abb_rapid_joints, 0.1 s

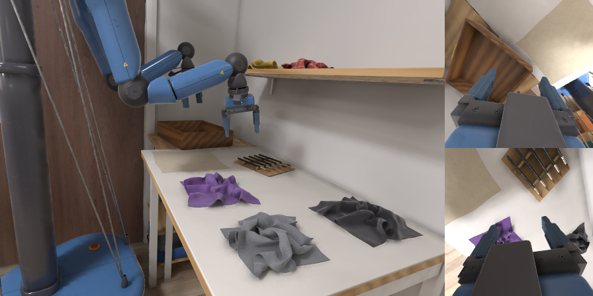R joints 20 9 106 6 -102 -80, 509 -346 171, 24 1 -97, 86 -48 21, 94. L joints -26 16 107 -4 -113 -40, 505 29 226, 20 -2 -98, -87 -45 -17, 94. Torso joints 723. Base. Camera -46 -1047 336, 55 80 -25, 83 -54 8
T_ROB_R: MoveAbsJ [19.6,9.4,105.9,5.5,-102.3,-79.5], vmax, fine, tool0;
T_ROB_R: g_MoveTo 94.0;
T_ROB_L: MoveAbsJ [-25.6,16.2,107.5,-4.3,-112.8,-39.6], vmax, fine, tool0;
T_ROB_L: g_MoveTo 94.0;
Set_torso [723.3];
Set_base [0.0,0.0,0.0];

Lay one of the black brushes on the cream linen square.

T_ROB_R: MoveAbsJ [17.7,10.6,104.5,5.5,-100.6,-85.4], vmax, fine, tool0;
T_ROB_L: MoveAbsJ [-26.0,15.5,109.1,-4.8,-113.0,-47.1], vmax, fine, tool0;
